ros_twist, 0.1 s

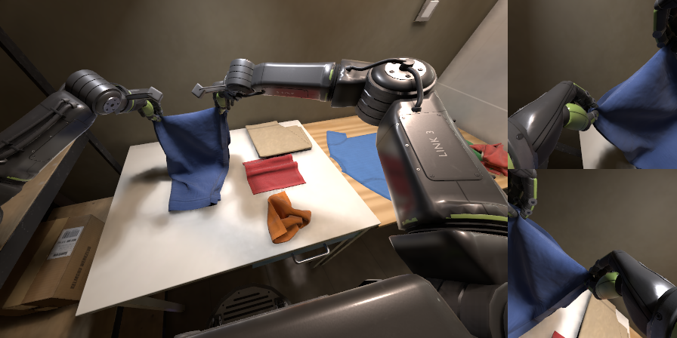R 668 -25 1074, 29 8 -95, 92 25 30, 0, tips 21 44 122, 22 60 126, 4 53 124, -13 51 122, -27 53 110. L 657 187 1076, 30 -4 -95, -95 11 -30, 0, tips 16 -45 122, 21 -60 126, 4 -57 125, -13 -52 122, -28 -54 109. Base. Head -12 48. Camera 102 -16 1383, 65 -14 -75, -22 -98 0

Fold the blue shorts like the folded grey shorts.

right_twist: {linear: {x: 0.080, y: 0.007, z: -0.086}, angular: {x: 0.00, y: 0.00, z: 0.00}}
right_gripper: {position: 0.000}
right_thumb: {thumb_x: 0.000, thumb_y: 0.000, thumb_z: 0.000}
right_index: {index_x: 0.000, index_y: 0.000, index_z: 0.000}
right_middle: {middle_x: 0.000, middle_y: 0.000, middle_z: 0.000}
right_ring: {ring_x: 0.000, ring_y: 0.000, ring_z: 0.000}
right_little: {little_x: 0.000, little_y: 0.000, little_z: 0.000}
left_twist: {linear: {x: 0.081, y: 0.005, z: -0.093}, angular: {x: 0.00, y: 0.00, z: 0.00}}
left_gripper: {position: 0.000}
left_thumb: {thumb_x: 0.000, thumb_y: 0.000, thumb_z: 0.000}
left_index: {index_x: 0.000, index_y: 0.000, index_z: 0.000}
left_middle: {middle_x: 0.000, middle_y: 0.000, middle_z: 0.000}
left_ring: {ring_x: 0.000, ring_y: 0.000, ring_z: 0.000}
left_little: {little_x: 0.000, little_y: 0.000, little_z: 0.000}
cmd_vel: {linear: {x: 0.000, y: 0.000}, angular: {z: 0.00}}
head: {pan: 0.00, tilt: 0.00}
